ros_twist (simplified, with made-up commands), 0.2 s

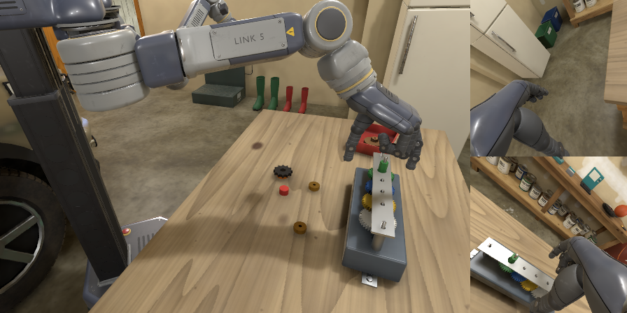R 527 -609 159, 2 -3 -100, 75 -66 4, 57, tips 15 -5 124, 15 92 125, 6 44 75, -10 41 66, -21 40 60. L 542 133 186, 0 0 -100, -100 0 0, 96, tips 15 12 123, 21 -106 124, 4 -106 125, -13 -107 122, -28 -104 102. Base. Camera 174 -912 429, 25 81 -53, 95 -32 -5

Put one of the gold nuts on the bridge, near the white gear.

right_twist: {linear: {x: -0.197, y: 0.039, z: -0.043}, angular: {x: 0.03, y: 0.01, z: -0.04}}
right_gripper: {position: 0.043}
right_thumb: {thumb_x: 0.001, thumb_y: 0.035, thumb_z: 0.001}
right_index: {index_x: 0.000, index_y: -0.033, index_z: 0.000}
right_middle: {middle_x: 0.000, middle_y: 0.000, middle_z: 0.000}
right_ring: {ring_x: 0.000, ring_y: 0.000, ring_z: 0.000}
right_little: {little_x: 0.000, little_y: 0.000, little_z: 0.000}
left_twist: {linear: {x: -0.002, y: 0.001, z: 0.001}, angular: {x: 0.00, y: 0.00, z: 0.00}}
left_gripper: {position: 0.096}
left_thumb: {thumb_x: 0.000, thumb_y: 0.000, thumb_z: 0.000}
left_index: {index_x: 0.000, index_y: 0.000, index_z: 0.000}
left_middle: {middle_x: 0.000, middle_y: 0.000, middle_z: 0.000}
left_ring: {ring_x: 0.000, ring_y: 0.000, ring_z: 0.000}
left_little: {little_x: 0.000, little_y: 0.000, little_z: 0.000}
cmd_vel: {linear: {x: 0.000, y: 0.000}, angular: {z: 0.00}}
